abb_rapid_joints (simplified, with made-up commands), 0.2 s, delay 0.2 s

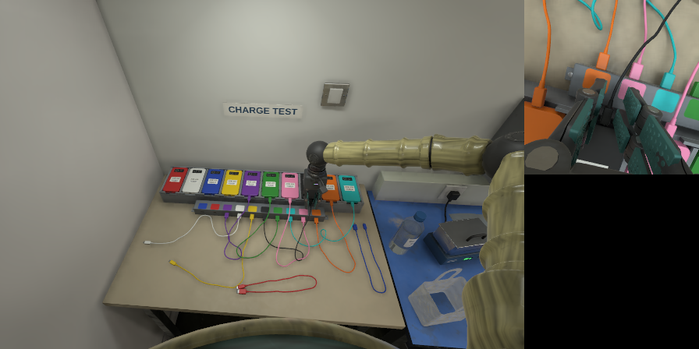R joints 85 52 68 95 -90 -68 58, 721 -333 887, -11 2 -99, 27 96 -1, 24. Torso joints 824. Base. Camera 131 -17 1675, 70 -14 -70, -19 -98 0
MoveAbsJ [85.1,52.3,67.8,94.9,-90.2,-68.2,57.8], v10, fine, tool0;
g_MoveTo 24.4;
Set_torso [823.7];
Set_base [0.0,0.0,0.0];

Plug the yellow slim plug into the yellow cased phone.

MoveAbsJ [87.5,51.5,69.1,99.1,-89.8,-71.1,60.6], v300, fine, tool0;
g_MoveTo 60.1;
Set_torso [822.8];
